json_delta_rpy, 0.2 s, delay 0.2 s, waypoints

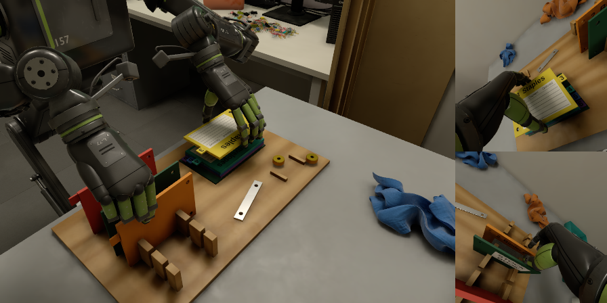R 540 -201 915, 0 0 -100, 100 1 0, 7, tips 15 31 124, 15 63 125, 7 44 74, -10 40 66, -21 39 60. L 467 86 870, 0 0 -100, -100 1 0, 96, tips 17 14 122, 22 -102 124, 4 -102 123, -13 -114 118, -28 -110 98. Base. Camera 870 -370 1314, -51 58 -64, 75 66 -1

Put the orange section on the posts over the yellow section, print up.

{"right": {"position": {"x": 0.0, "y": -0.5, "z": -4.7}, "rotation": {"roll": 0.5, "pitch": 0.0, "yaw": 0.0}, "thumb": {"thumb_x": 0.1, "thumb_y": -0.1, "thumb_z": 0.3}, "index": {"index_x": -0.3, "index_y": 0.6, "index_z": 0.2}, "middle": {"middle_x": -0.1, "middle_y": 0.3, "middle_z": -0.8}, "ring": {"ring_x": -0.1, "ring_y": 0.0, "ring_z": -0.3}, "little": {"little_x": 0.6, "little_y": 0.0, "little_z": 0.0}}, "left": {"position": {"x": 0.0, "y": -0.6, "z": -5.8}, "rotation": {"roll": -0.6, "pitch": 0.5, "yaw": -0.5}, "grip": 0.90, "thumb": {"thumb_x": 0.2, "thumb_y": -7.8, "thumb_z": 2.5}, "index": {"index_x": -0.2, "index_y": 5.7, "index_z": 1.0}, "middle": {"middle_x": 0.3, "middle_y": 4.7, "middle_z": -0.1}, "ring": {"ring_x": -0.1, "ring_y": 0.0, "ring_z": -0.4}, "little": {"little_x": 0.0, "little_y": -0.1, "little_z": 0.2}}, "base": {"forward": -0.1, "left": -0.2, "turn_left": 0.0}}
